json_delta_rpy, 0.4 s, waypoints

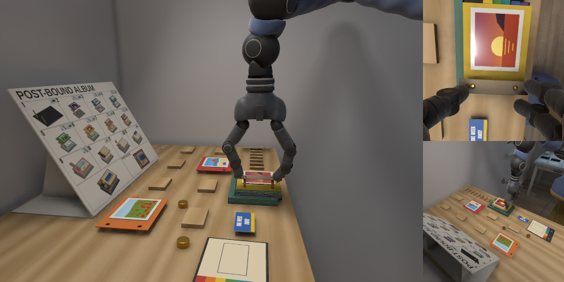R 552 -235 76, -1 0 -100, -94 -34 1, 69, tips 0 -46 177, 15 51 178, -15 40 177. Base. Camera 347 365 295, 46 -85 -23, -88 -48 -1

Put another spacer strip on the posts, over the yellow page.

{"arm": {"position": {"x": -0.4, "y": 0.7, "z": -8.1}, "rotation": {"roll": 0.3, "pitch": -0.1, "yaw": 0.5}, "grip": 0.36, "thumb": {"thumb_x": 0.0, "thumb_y": 7.0, "thumb_z": -1.2}, "index": {"index_x": 0.0, "index_y": -10.2, "index_z": -0.6}, "middle": {"middle_x": 0.0, "middle_y": 0.4, "middle_z": -0.1}}, "base": {"forward": 0.0, "left": 0.1, "turn_left": 0.0}}
